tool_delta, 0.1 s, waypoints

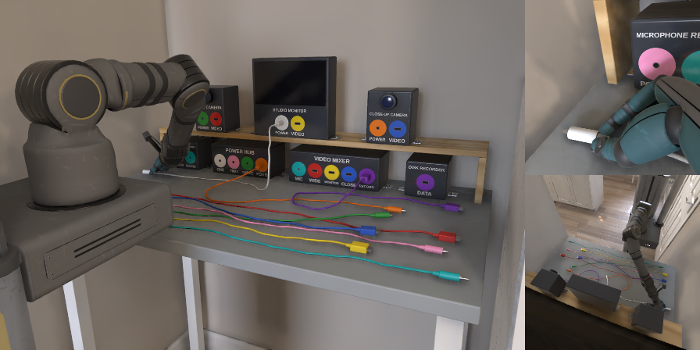R -340 353 1297, -73 62 29, 40 4 92, 0, tips 13 30 104, 14 47 105, 5 37 61. Base. Camera 363, -1 28 96, 100 3 0

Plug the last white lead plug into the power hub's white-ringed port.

R501500500500500500501t500509498i501494498m500500497 B500500500
